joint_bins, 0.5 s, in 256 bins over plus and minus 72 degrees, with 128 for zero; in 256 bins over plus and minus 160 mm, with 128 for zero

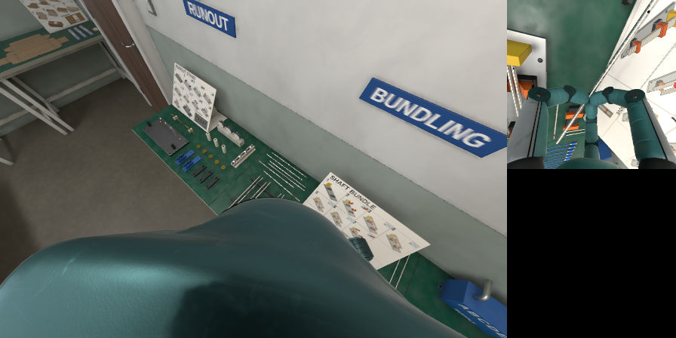R joints 67 4 91 -9 -112 -28, 218 -304 880, 26 -22 -94, 71 -62 35, 2, tips 0 -14 136, 6 3 137, -7 4 136. Torso joints 838. Base. Camera 92 17 1714, 46 13 -88, 27 -96 0

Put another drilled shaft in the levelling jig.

152 149 92 94 137 81 1 128 128 128 128 128 128 128 128 128 128 128 128 128
